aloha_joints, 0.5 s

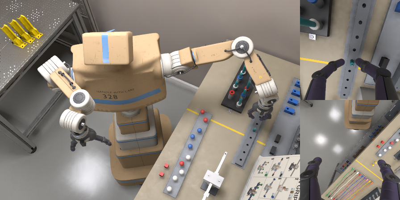R joints 157 -10 -146 67 -65 85 60, 388 -131 1257, 0 0 -100, 0 100 0, 126, tips 0 -74 146, 0 74 147. L joints -7 112 -21 85 -62 24 -25, 238 654 949, -1 0 -100, 41 91 0, 24, tips 0 21 146, 0 -20 146. Torso joints 516. Base. Camera 851 146 2365, -50 -1 -87, 12 99 -8
[-0.130, 1.960, -0.365, 1.490, -1.083, 0.420, -0.442, 0.19, 0.000, 0.021, 0.146, 0.000, -0.020, 0.146, 2.746, -0.183, -2.552, 1.169, -1.129, 1.476, 1.053, 1.00, 0.000, -0.074, 0.146, 0.000, 0.074, 0.147, 0.516, 0.000, 0.000, 0.000]

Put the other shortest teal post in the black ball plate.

[-0.476, 1.960, -0.090, 1.412, -1.002, 0.425, -0.370, 0.19, 0.000, 0.021, 0.146, 0.000, -0.020, 0.146, 2.748, -0.182, -2.550, 1.171, -1.130, 1.477, 1.053, 1.00, 0.000, -0.074, 0.146, 0.000, 0.074, 0.147, 0.516, 0.000, 0.000, 0.000]
